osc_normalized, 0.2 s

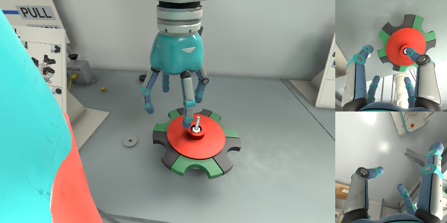R 281 -391 144, 1 0 -100, 94 33 1, 46, tips 0 -29 123, 93 0 111, 0 29 123, -96 0 109. L 290 232 159, 0 0 -100, 93 -37 0, 87, tips 0 51 127, 57 0 126, 0 -49 127, -56 0 126. Base. Head 50 42. Camera 130 64 340, 48 57 -66, 76 -64 0

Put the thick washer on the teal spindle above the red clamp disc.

[0.000, 0.000, 0.000, 0.000, 0.000, 0.000, 0.28, 0.000, 0.000, 0.000, 0.000, 0.000, 0.000, 0.000, 0.000, 0.000, 0.000, 0.000, 0.000, 0.000, 0.000, 0.000, 0.000, 0.000, 0.000, -1.00, 0.000, 0.050, -0.012, 0.075, 0.000, -0.042, 0.000, -0.051, -0.013, -0.085, 0.000, -0.051, 0.000, 0.000, 0.000, 0.000, 0.000]
